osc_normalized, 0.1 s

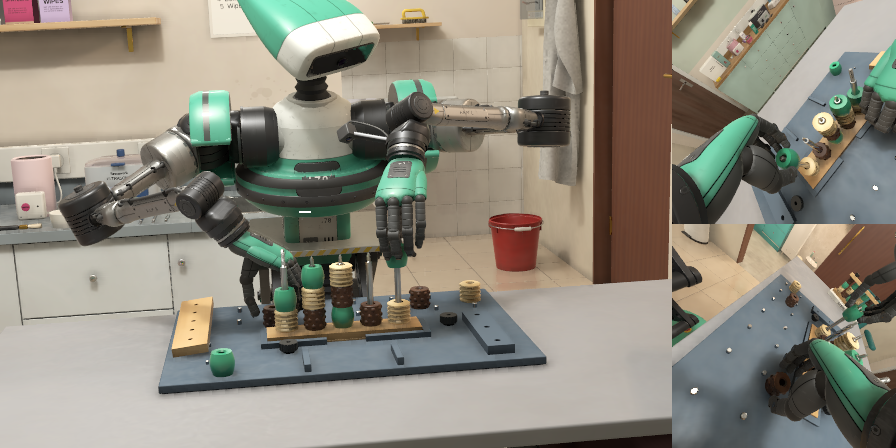R 488 -106 46, 0 0 -100, 0 100 0, 46, tips 15 17 124, 21 77 126, 4 77 125, -12 78 122, -27 80 109. L 562 84 150, -1 2 -100, -94 34 1, 29, tips 15 -25 124, 21 -68 126, 4 -69 125, -13 -63 122, -28 -65 109. Base. Camera 1998 -119 490, -98 8 -20, 9 99 -5

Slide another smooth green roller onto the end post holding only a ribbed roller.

[0.000, 0.000, 0.000, 0.000, 0.000, 0.000, 0.06, 0.000, 0.000, 0.000, 0.000, 0.000, 0.000, 0.000, 0.000, 0.000, 0.000, 0.000, 0.000, 0.000, 0.000, 0.000, 0.001, 0.006, -0.093, 0.000, 0.000, 0.000, 0.70, -0.002, 0.013, 0.000, 0.001, -0.007, 0.002, -0.001, -0.010, 0.006, 0.000, 0.000, 0.000, 0.000, 0.000, 0.000, 0.000, 0.000, 0.000]
